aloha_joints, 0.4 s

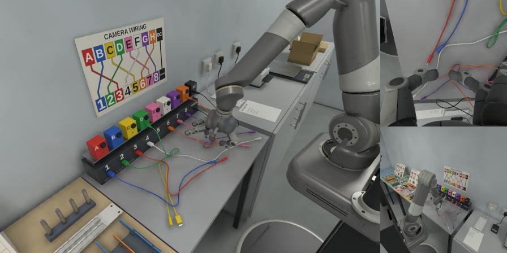R joints 14 22 48 131 -56 44 38, 449 170 948, 17 -9 -98, 94 32 13, 21, tips 0 -23 157, 30 125 157, 0 21 160, -30 125 157. Torso joints 773. Base. Camera 1 725 1558, 59 -54 -60, -67 -75 1
[0.244, 0.376, 0.843, 2.278, -0.978, 0.763, 0.670, 0.14, 0.000, -0.023, 0.157, 0.030, 0.125, 0.157, 0.000, 0.021, 0.160, -0.030, 0.125, 0.157, 0.773, 0.000, 0.000, 0.000]

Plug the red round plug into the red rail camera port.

[0.174, 0.475, 0.741, 2.297, -1.000, 0.771, 0.841, 0.14, 0.000, -0.024, 0.157, 0.030, 0.124, 0.157, 0.000, 0.022, 0.161, -0.030, 0.125, 0.157, 0.773, 0.000, 0.000, 0.000]
